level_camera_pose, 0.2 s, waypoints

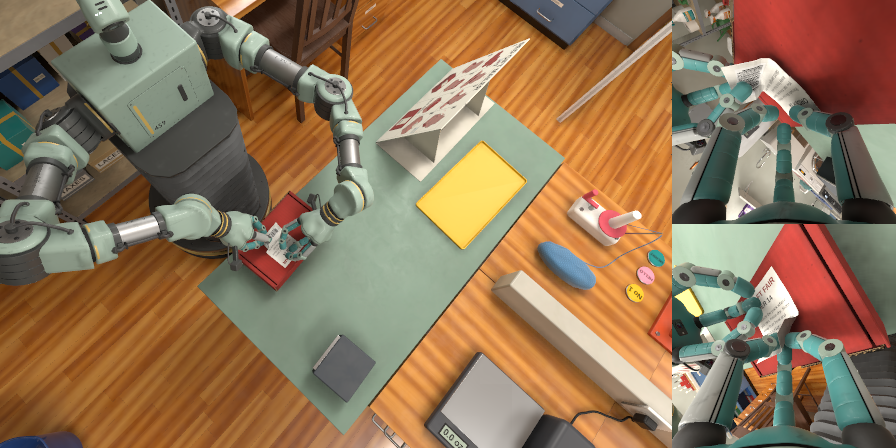R -92 957 251, 57 82 3, -78 52 35, 0, tips 0 -8 146, 8 5 145, -6 4 144. L -27 961 223, -63 67 -40, 56 74 36, 15, tips 0 16 146, 13 -8 146, -13 -8 147. Base. Camera 1919, 9 95 29, 100 -10 0
R477739313557582503422552535000t500500500i500500500m500500500 L493740306437567460556574536015t500500500i500500500m500500500 B500500500

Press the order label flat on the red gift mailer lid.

Rt500504498i497498498m503497498 L493742306437566460556575536016
